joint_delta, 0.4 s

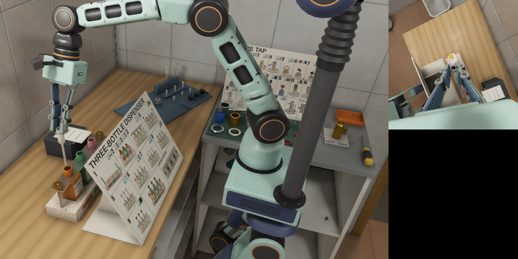R joints -24 28 -11 77 25 71 102, 561 248 1154, 3 34 -94, 100 -9 0, 17. Torso joints 391. Base. Camera -11 902 1722, 23 -79 -57, -95 -32 7

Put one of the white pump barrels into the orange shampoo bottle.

R505519509563517424465484 B500500500
